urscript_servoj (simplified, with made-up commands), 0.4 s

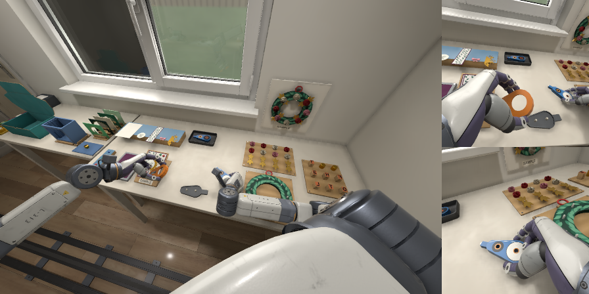R joints 4 36 -47 121 -27 -98 146, 450 -244 775, 66 8 -74, 12 -99 0, 29, tips 15 15 124, 15 75 125, 7 43 74, -10 40 66, -21 39 59. L joints 60 42 -75 97 -86 36 -154, 537 15 902, -33 -63 -71, -89 47 0, 52, tips 16 -12 124, 24 -79 125, 7 -79 125, -10 -43 56, -22 -42 50. Torso joints 679. Base. Head -28 46. Camera 121 -38 1391, 61 -33 -72, -47 -88 0
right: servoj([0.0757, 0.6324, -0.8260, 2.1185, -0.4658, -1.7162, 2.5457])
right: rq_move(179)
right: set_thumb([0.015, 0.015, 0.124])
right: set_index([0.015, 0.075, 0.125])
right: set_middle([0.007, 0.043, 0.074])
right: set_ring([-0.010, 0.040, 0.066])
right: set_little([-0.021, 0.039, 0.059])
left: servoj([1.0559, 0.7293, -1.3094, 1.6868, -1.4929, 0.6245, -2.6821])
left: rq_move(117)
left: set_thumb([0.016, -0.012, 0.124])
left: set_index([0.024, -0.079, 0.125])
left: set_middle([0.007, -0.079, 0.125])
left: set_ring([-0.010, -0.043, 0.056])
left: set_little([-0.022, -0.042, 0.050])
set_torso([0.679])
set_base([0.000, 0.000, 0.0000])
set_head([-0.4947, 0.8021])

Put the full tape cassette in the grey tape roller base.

right: rq_move(226)
right: set_thumb([0.016, 0.036, 0.120])
right: set_index([0.017, 0.055, 0.120])
right: set_middle([0.007, 0.043, 0.071])
right: set_ring([-0.010, 0.040, 0.063])
right: set_little([-0.021, 0.039, 0.057])
left: rq_move(159)
left: set_thumb([0.016, -0.029, 0.122])
left: set_index([0.022, -0.071, 0.125])
left: set_middle([0.007, -0.071, 0.123])
left: set_little([-0.022, -0.042, 0.051])
set_base([0.000, 0.000, -0.0003])
